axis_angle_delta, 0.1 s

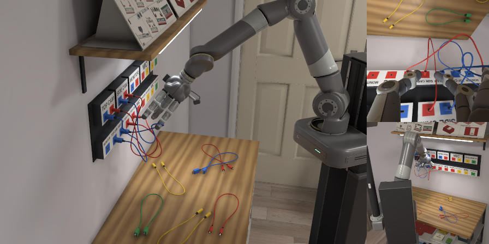R 676 -254 1159, 55 -26 -79, 52 85 8, 29, tips 0 -27 176, 30 124 158, 0 25 178, -30 124 158. Base. Camera 1164 1232 1852, -34 -84 -42, -93 37 1

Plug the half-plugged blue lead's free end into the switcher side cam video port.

position: -3.7 0.0 -0.2; rotation: 0.59 0.79 0.14 0.3; gripper: 2.9; thumb: 0.0 0.0 0.0; index: 0.0 0.2 -0.1; middle: 0.0 0.1 0.0; ring: 0.0 0.2 -0.1
